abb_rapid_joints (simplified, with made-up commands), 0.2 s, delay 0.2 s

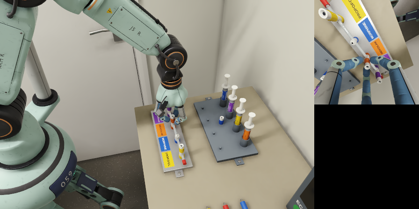R joints -27 20 111 -6 41 -109, 384 209 62, -1 0 -100, -78 63 1, 21, tips 0 -19 146, 16 9 146, -16 9 146. Torso joints 255. Base. Camera 517 -303 650, -24 67 -70, 96 25 -9
MoveAbsJ [-27.5,20.4,111.0,-5.6,41.0,-109.5], v10, fine, tool0;
g_MoveTo 21.2;
Set_thumb [0.0,-18.7,146.3];
Set_index [15.9,9.0,146.0];
Set_middle [-16.5,9.0,146.3];
Set_torso [255.3];
Set_base [0.0,0.0,0.0];

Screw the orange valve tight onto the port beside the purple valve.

MoveAbsJ [-27.5,20.4,111.0,-5.6,41.0,-107.9], v10, fine, tool0;
g_MoveTo 13.3;
Set_thumb [0.0,-14.7,146.3];
Set_index [13.0,7.0,146.0];
Set_middle [-12.5,7.0,146.3];
